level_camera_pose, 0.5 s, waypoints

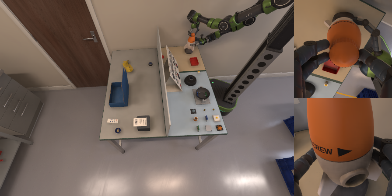R 472 1070 1409, -93 26 25, 26 0 97, 79, tips 0 -47 145, 12 49 146, -12 50 146. L 464 969 1412, -1 100 0, 94 1 33, 44, tips 0 32 145, 12 -29 146, -12 -29 146. Base. Camera 2003, -5 85 52, 100 5 0
R618768602407526525526500597079t500500500i500500500m500500500 L616742603499600500594501533044t500500500i500500500m500500500 B500500500

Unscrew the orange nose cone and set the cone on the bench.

R618768602406526524525500597064t500528496i500476498m500477499 L616742603500600500598500482043t500498500i500501500m500501500
